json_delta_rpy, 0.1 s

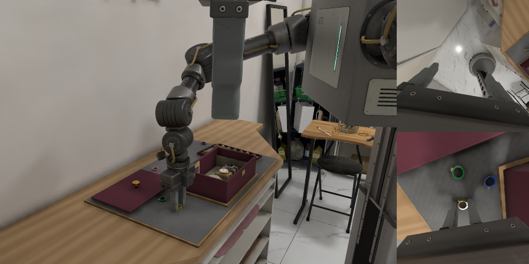R 493 -46 24, 0 0 -100, -54 -84 0, 22. L 396 512 492, 0 0 -100, 0 -100 0, 110. Base. Camera 408 815 552, 3 -95 -32, -100 -4 2

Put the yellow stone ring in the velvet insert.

{"right": {"position": {"x": 0.0, "y": -0.4, "z": 3.2}, "grip": 0.00}}
